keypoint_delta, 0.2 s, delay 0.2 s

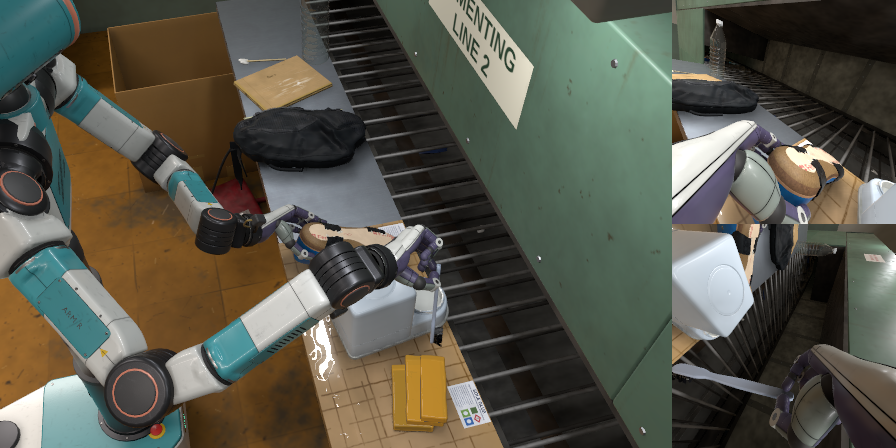R 175 823 632, 86 51 -6, 6 2 100, 0, tips 18 37 103, 20 58 104, 7 32 71, -7 29 64, -17 31 57. L -37 1026 874, 80 57 -19, -24 0 -97, 71, tips 15 -5 122, 21 -94 122, 4 -87 123, -12 -84 120, -28 -85 106. Camera 1107, 0 75 67, 100 -1 0

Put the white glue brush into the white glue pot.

R534526545501498572487498571t500504497i500494496m500500500r499500499l501500500 L500500500504500514497501486t503482498i499514502m500503500r500501500l500500500
